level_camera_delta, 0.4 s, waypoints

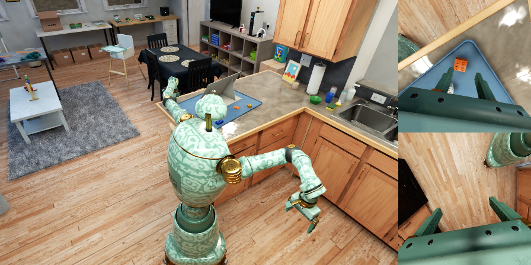R 440 917 586, 0 100 0, -49 0 87, 110. L -210 1035 1791, 0 100 0, 14 0 99, 50. Base. Camera 1098, 0 60 80, 100 0 0

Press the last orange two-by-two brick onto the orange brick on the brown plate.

R500500500 L496514491 B500500500
